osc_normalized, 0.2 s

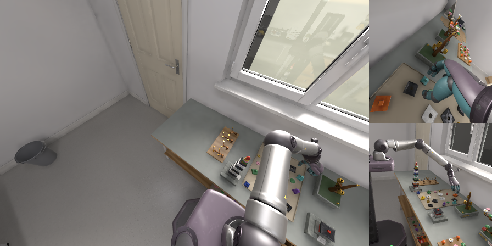R 672 -272 119, 11 1 -99, 1 -100 -1, 47, tips 15 16 124, 24 78 125, 7 78 125, -10 40 66, -22 39 60. Base. Camera 2 199 932, 47 37 -80, 61 -79 0

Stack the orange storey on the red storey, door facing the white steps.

[0.058, 0.061, -0.035, 0.017, -0.062, 0.321, 0.02, 0.000, 0.000, 0.000, 0.000, 0.000, 0.000, 0.000, 0.000, 0.000, 0.000, 0.000, 0.000, 0.000, 0.000, 0.000, 0.000, 0.000, 0.000]
